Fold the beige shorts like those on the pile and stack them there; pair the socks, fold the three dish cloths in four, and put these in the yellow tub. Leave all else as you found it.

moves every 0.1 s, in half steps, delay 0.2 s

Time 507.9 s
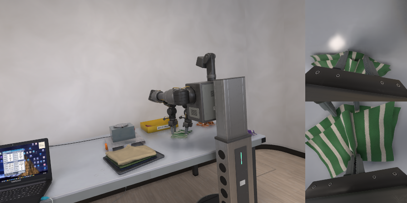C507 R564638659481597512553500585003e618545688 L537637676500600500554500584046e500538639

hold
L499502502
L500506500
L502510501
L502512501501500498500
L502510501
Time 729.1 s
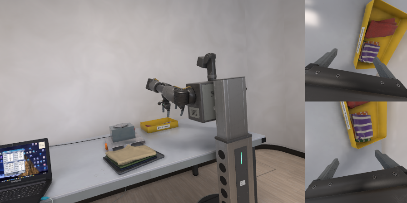C507 R559593714481585549469447579110e624597663 L524593701489595528468470590110e497511634

R534490469515502507500 L503490455507500503500
R521494483509500504500 L502494472
hold
R502500501
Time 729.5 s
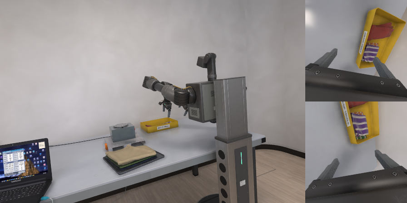C507 R567590706476576561473435571110e636603664 L524590689486593535469463588110e491506628

hold
hold
hold
hold
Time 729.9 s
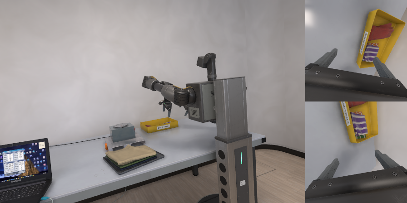C507 R568590705475575562473433569110e637604664 L524590688486593535469463588110e490506627

hold
hold
hold
hold
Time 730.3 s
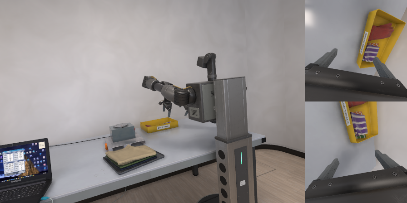C507 R568590705475575562473433569110e637604664 L524590688486593534469463588110e490506627

hold
hold
hold
hold
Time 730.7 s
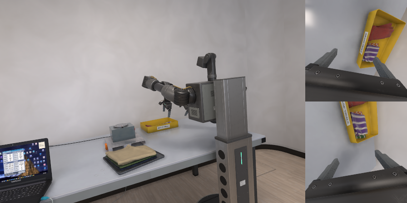C507 R568590705475575562473433569110e637604664 L524590688486593534469463588110e490506627

done
